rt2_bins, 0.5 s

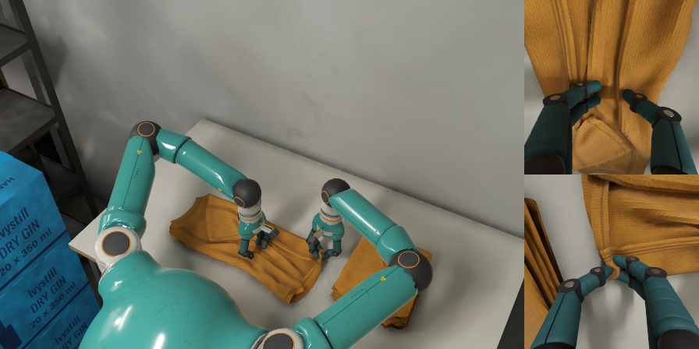R 513 -56 28, -9 9 -99, -1 100 9, 0, tips 0 -5 145, 12 10 147, -12 12 145. L 425 106 23, 6 0 -100, -100 0 -6, 30, tips 0 24 145, 12 -23 147, -12 -23 146. Camera -362 -589 1327, 55 46 -70, 60 -80 -5

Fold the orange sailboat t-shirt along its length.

0 128 128 128 128 128 128 255 128 128 128 128 128 128 128 128 128 118 128 127 128 128 128 195 128 128 128 128 128 128 128 128 128
